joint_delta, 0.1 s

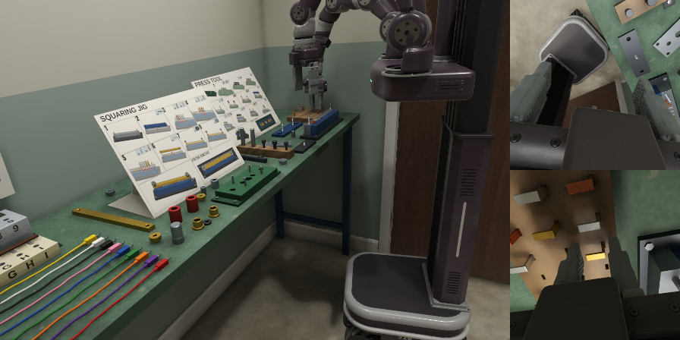R joints 37 45 32 78 0 26 68, 392 -438 872, -2 1 -100, -97 25 3, 31. L joints -11 10 16 123 1 32 47, 352 130 1062, -1 0 -100, 59 -81 0, 94. Torso joints 790. Base. Camera 168 1292 1263, 29 -88 -37, -96 -28 -8

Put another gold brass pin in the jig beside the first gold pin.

R499501499499501502505479 B500500500
